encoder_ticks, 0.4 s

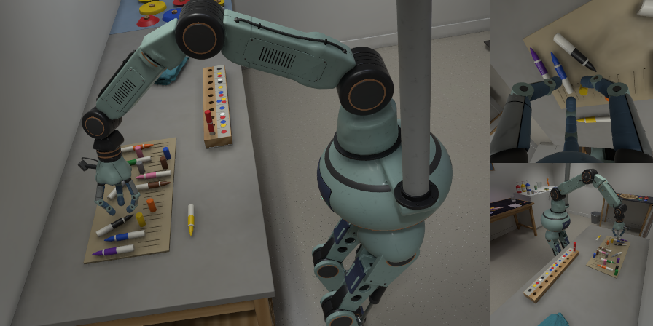R joints 4 51 74 17 45 125, 624 10 873, 9 20 -98, -75 -63 -19, 35, tips 0 -25 147, 23 12 147, -22 12 146. Torso joints 300. Base. Camera 222 915 1720, 5 -77 -64, -99 5 -13
2089,2629,2894,2241,2563,3465,35,0,-25,147,23,12,147,-22,12,146,300,0,0,2048

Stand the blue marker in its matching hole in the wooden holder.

1994,2782,2641,2056,2767,3754,35,0,-26,147,23,12,147,-22,12,146,300,0,0,2048
